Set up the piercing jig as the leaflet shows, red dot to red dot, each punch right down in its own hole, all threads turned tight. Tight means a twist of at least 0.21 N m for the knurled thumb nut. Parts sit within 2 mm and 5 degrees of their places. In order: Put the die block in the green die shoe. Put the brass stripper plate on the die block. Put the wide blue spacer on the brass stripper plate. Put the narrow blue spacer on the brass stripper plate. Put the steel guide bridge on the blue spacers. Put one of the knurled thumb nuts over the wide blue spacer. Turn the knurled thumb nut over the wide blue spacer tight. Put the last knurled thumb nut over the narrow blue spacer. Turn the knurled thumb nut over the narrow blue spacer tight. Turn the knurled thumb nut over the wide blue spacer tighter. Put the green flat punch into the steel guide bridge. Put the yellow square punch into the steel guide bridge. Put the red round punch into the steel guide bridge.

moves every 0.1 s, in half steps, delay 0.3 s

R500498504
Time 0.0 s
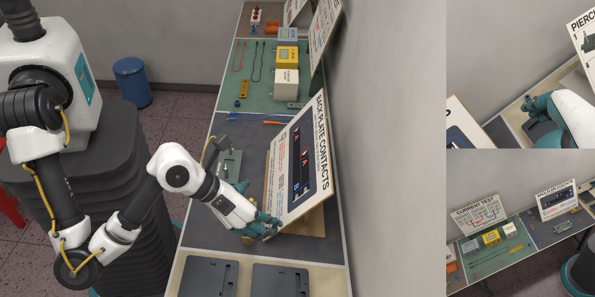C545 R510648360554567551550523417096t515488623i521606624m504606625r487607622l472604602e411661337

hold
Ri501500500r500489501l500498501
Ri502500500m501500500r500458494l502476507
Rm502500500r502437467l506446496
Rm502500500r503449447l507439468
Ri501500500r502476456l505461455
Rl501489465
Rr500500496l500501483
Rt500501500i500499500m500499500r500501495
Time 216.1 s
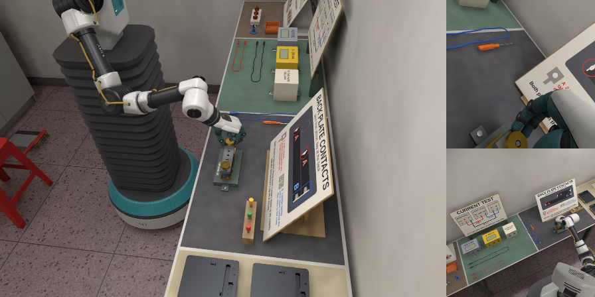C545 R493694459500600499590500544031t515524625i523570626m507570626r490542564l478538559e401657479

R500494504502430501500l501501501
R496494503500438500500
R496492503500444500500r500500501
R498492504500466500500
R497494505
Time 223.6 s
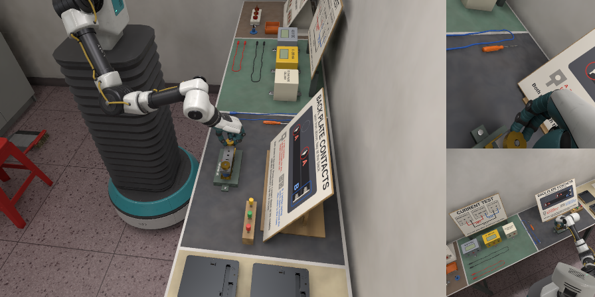C545 R493693459500600500599500513021t514529624i524566625m506565624r490540561l479540555e397661482

R501496503497616501500i499493498m500494498l500501498
R502496501499618502500t502514496m500495498r500501498l500501498
R502496501499618502500t502513497i499494499r500501499
R502496501497622501500m500496499r500501499l500501499
R502496501497624501500t502513497i499495499r500501499
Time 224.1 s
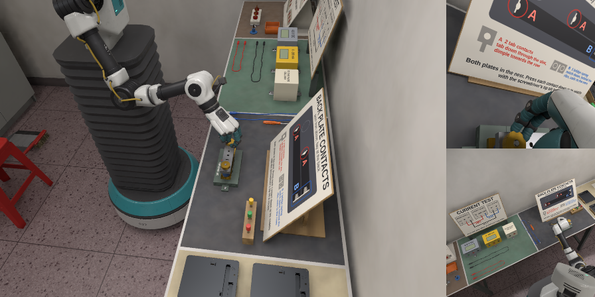C545 R493693459500600501564501423022t515529624i524566625m506565625r490541557l478541552e404667504

R502496501499620502500t502513497i499496499m500497499r499501499
R500496500498610504500t503512497i499497499r499502499
R500496500498600504500t504511497i500498499m500498499
R497496501499568502500t505510498r500501500
R496494500501528503500t506511498m500496499
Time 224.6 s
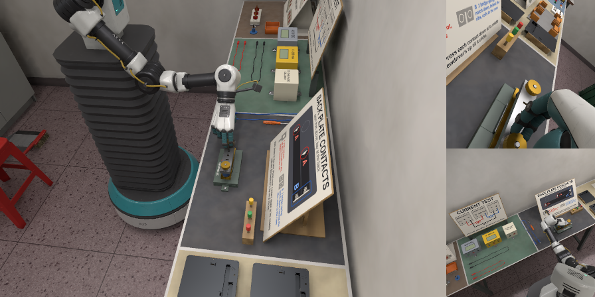C545 R493693459501600500464501407023t512527624i523565625m506565625r490542556l478542551e427655511

R496494500501508503500t505513497i499497499m500494498
Rt504514496
hold
R497496501499498502500t504512497m499496498
R497494501499486502500t501505499i500499500m500498499
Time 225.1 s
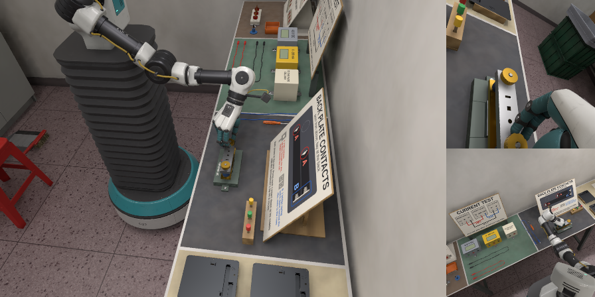C545 R493693459501600500437500422022t514528624i523565624m507566625r490543556l478542551e434647510

R497494501501470503500t500499500i500501500m500501500
R497496501502442501500t500497500i500503500m501503500
R497496501502412501500t500498500i500503500m500503500
R495498502499394502500i500501500
R496496503499386502500
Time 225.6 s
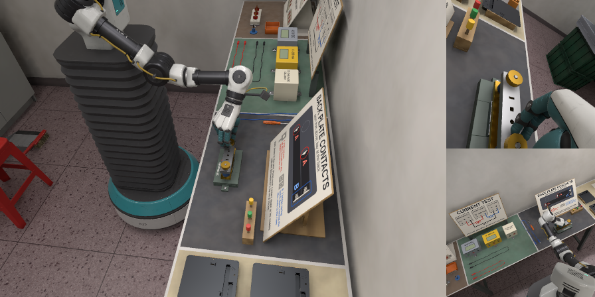C545 R494693459501600500456500410026t514525624i523566624m507567625r490543556l478542551e429652511

R498498504500384500500
R498496504500386500500t499500500
R498498504500386500500
R499498502500386500500t500499500i500501500m500501500r500499502l500499501
R499498502500384500500r500500503l500500503
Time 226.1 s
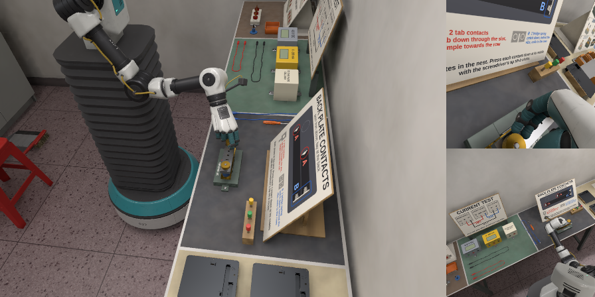C545 R493693459500600500552500415029t514524624i523567624m506569625r490543556l478542551e408667506

R498496504501388498500r500500503
R500496504503392499500t501500500i500502501r500500504l500500503
R499496502502394501500r500498505l501497504
R499496502502396501500r500497504l501498503
R499496502502396501500m500500501r500498503l501499503
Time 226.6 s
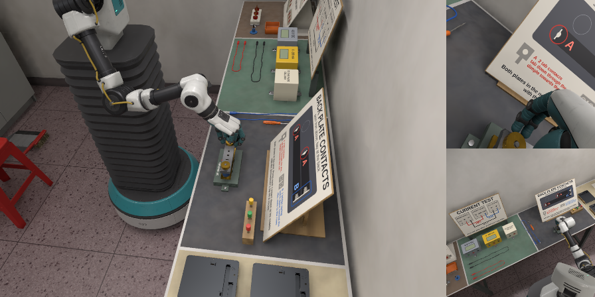C545 R493694459500600499600500499031t514523624i523568625m506570625r490543560l478542554e397663485

R499496502503398499500r500500502
R499494502504408500500r500500502l500500502
R499494502502416501500
R500494504502432501500
R497494505500462500500
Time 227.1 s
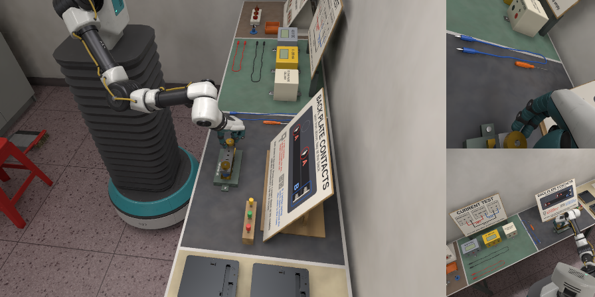C545 R493694458500600499562500578032t514523624i523570625m506570626r490541565l479540559e412649477

hold
hold
hold
hold
hold
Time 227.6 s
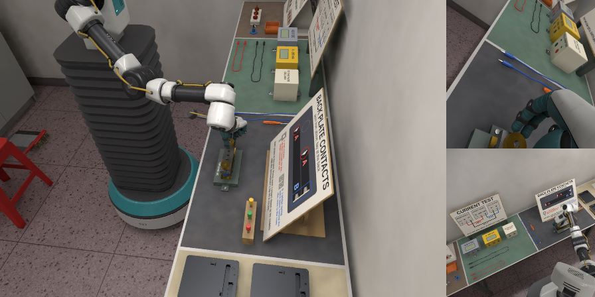C545 R493693459501600500535500594032t514523624i523570625m506570626r490540566l478539559e423642479

R501496503
hold
hold
hold
R496496503t501505500i500495500m500494500
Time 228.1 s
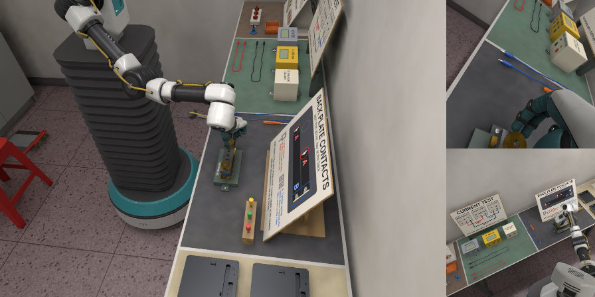C545 R494693459500600500535500594032t514523624i523570625m506570626r490540566l478539559e423641479

R496496503502498501500
R496496503t500505500i500495500m500494500
R496496503t500499500i500499500m500498499
R496496500t501513497i499493498m500493497r500500499l501500499
R493496496500502500500t503526491i498487496m499488494r500500497l501500497
R494496494498512499500t504534486i498482494m499483492
R492496494497526501500r500500497
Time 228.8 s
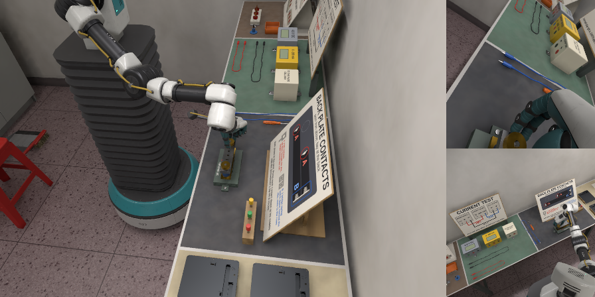C545 R493694459500600501534499594025t515526625i524566626m506565626r490540566l478539559e424641479

R491496495497552501500i497480493m499481492r500500497l501500498
R490496497500574500500l501501498
R489496499500588500500t506530487r500500497l500501498
R491496500499598502500t507530487m500480491l500500498
R490496502497604501500r500501497l500500498
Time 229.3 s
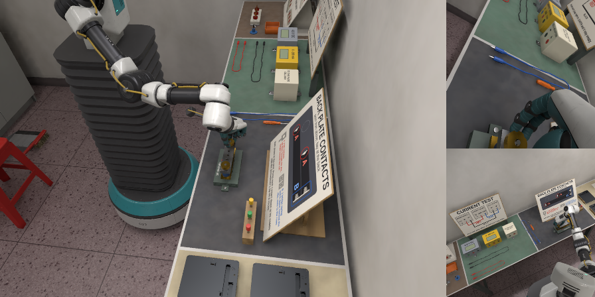C545 R493694458500600500558500582020t513531623i524566626m506565626r490540561l479540556e411650477

R491496504497604501500
R491496504498580499500
R492496502498538499500t510530488m497478490r500501498l500501498
Rt512530488
hold
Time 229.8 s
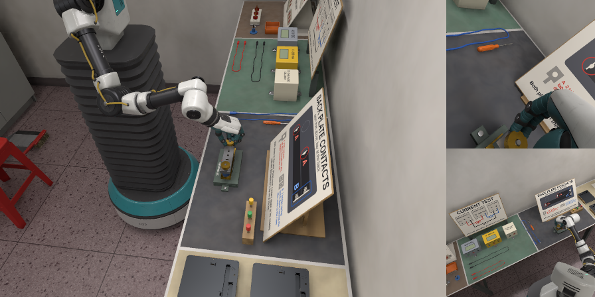C545 R493694459500600501600500509020t510531623i524565626m508567626r490541558l479540553e395662483

Rt514530487r499502499l500501500
R493496501499516502500
R493496501499536502500
R492496502499538502500
hold
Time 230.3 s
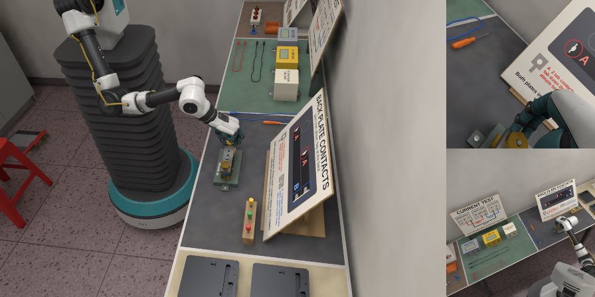C545 R492694459501600501600499500020t511532623i524566626m506567626r490543556l478542551e394663484

hold
R493496501499506502500t514530486i497479492
R492496502501524503500
R494496503501540503500
R493496505499532502500
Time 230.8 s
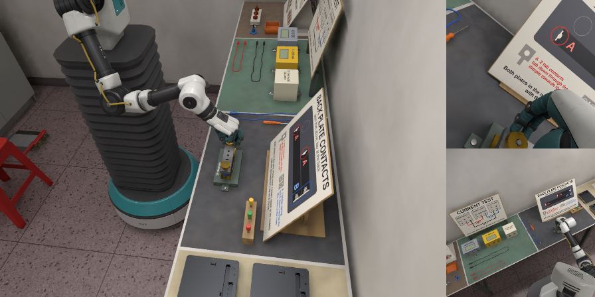C545 R492694459501600500598499481020t511531623i524566626m506567626r490543556l478542551e395665488

hold
R493496501499506502500t507528488m499476489
hold
hold
R492496502499524502500
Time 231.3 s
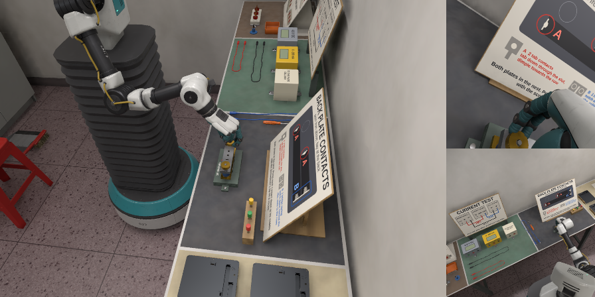C545 R493694459501600500593499463019t518532623i526564625m507568626r490543556l478542551e396667493

R493496505499540502500
R493496505499532502500
Rm495474488
hold
Rt511529487i494482493m494473487
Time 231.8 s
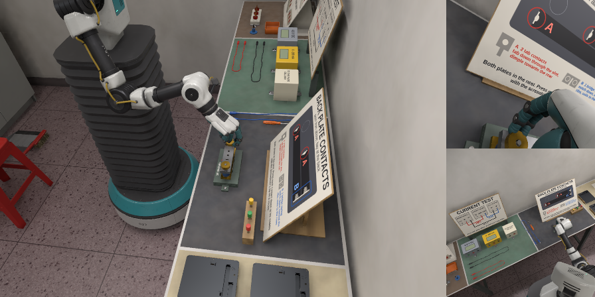C545 R493693460501600500586500448019t516532623i526563625m510568626r490543556l478542551e399668498

R492496502499508502500
R492496502499524502500
R492496502501540503500
R492496502501532503500
R490496502499516502500
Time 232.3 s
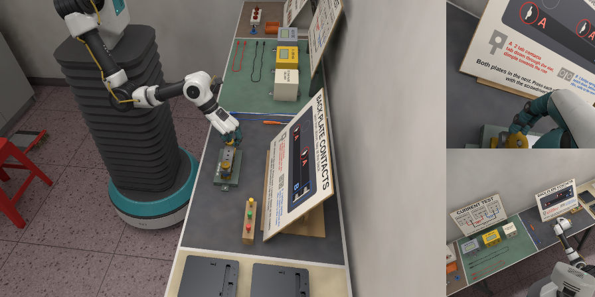C545 R493693460501600500583500444019t515532623i525563625m511568626r490543556l478542551e400668500

Rt512530487i496483493
hold
Rt510523491i497487495m495478490
Rt503508498i499495499m497492498
Rt500499500i500501500m500501500
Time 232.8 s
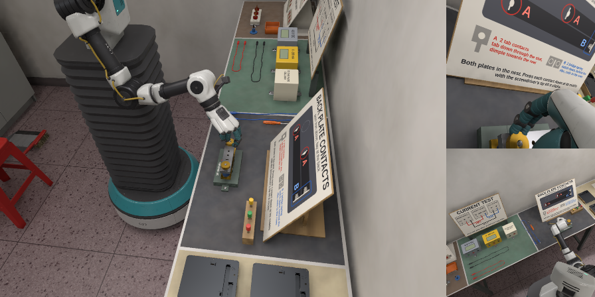C545 R493693460501600500573500431020t515532623i525563625m511568626r490543556l478542551e402668503

Rt500497500i499503500m501502500
Rt500494500i499504499m501503499
Rt500488500i498509499m499506498r500498504l501498503
Rt500490501i498508499m497504498r500499503l500499503
Rt500494501i498506500m495502499r500498507l500499504
Ri499501500m496498500r500500504l500499502
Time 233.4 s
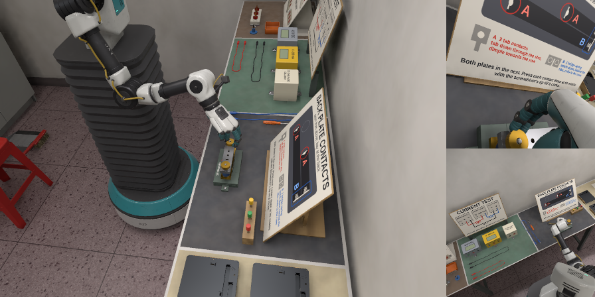C545 R492693460500600500572500431030t515527623i526570625m512574627r490543556l478542551e402668503

Ri500498500l501498504
Rr500500502
Rm500499500r500500502
Rm500499500r500500502l501500502
R499494502r500500502
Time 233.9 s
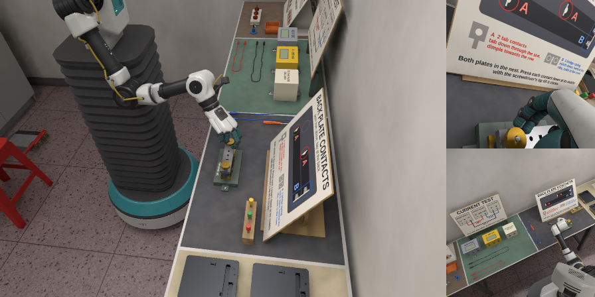C545 R492693460500600500571500430041t515519624i524575625m506575625r490541563l478539557e402668503

R498478499500496500500l500500501
R498462495498488499500r500499501
R498464483497470496500
R495478470497450496500
R493486462495440497500
R493488462496438495500
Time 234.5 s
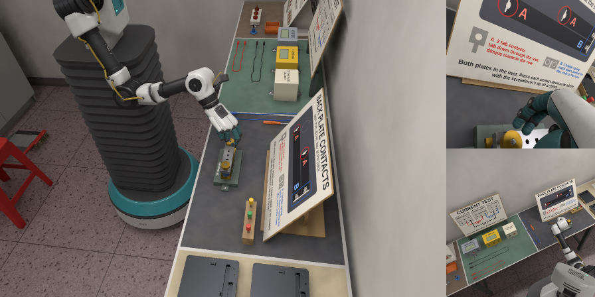C545 R492689459500600500576500435040t515519624i524575625m506574625r490541566l478539559e401667498

R493490462496436495500
R494492460496436498500
R494494460498434499500
R497496460500434500500
R495500459501434503500
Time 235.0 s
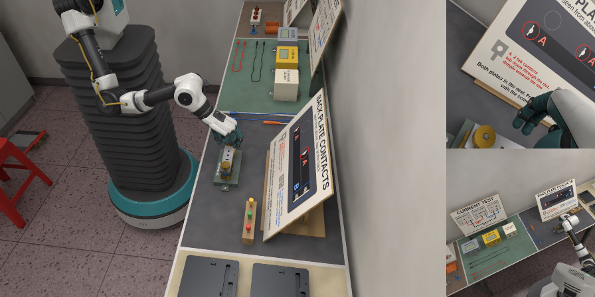C545 R491687448504600496599496484040t515519624i524574625m506574625r490540566l478539559e392659477

R497502460503438504500
R497502462503442504500
R497502467500446504500
R496500473500454504500
R497500480501464503500
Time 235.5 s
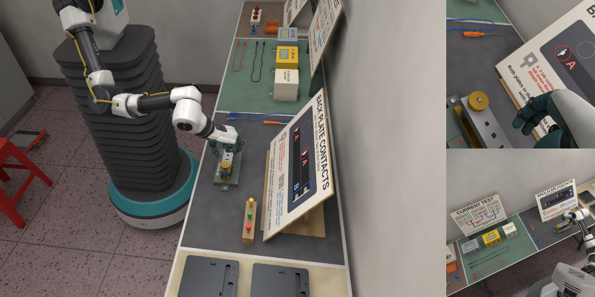C545 R490688437503600499591498540040t515519624i524574625m506574625r490540566l478539559e402646467

R496498491499476502500
R496496500
hold
R496494503500500500500
R496496503
